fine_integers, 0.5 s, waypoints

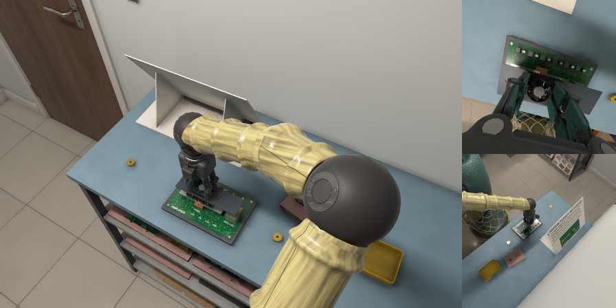R 674 -76 99, 0 -1 -100, -30 -95 1, 44. Base. Camera 129 -306 997, 59 15 -79, 22 -98 -3
67374,-7601,9920,30965,-4701,-39,4442,0,0,0

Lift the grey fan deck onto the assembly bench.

62714,-15275,11359,30976,-4706,-46,3849,-3,0,-3
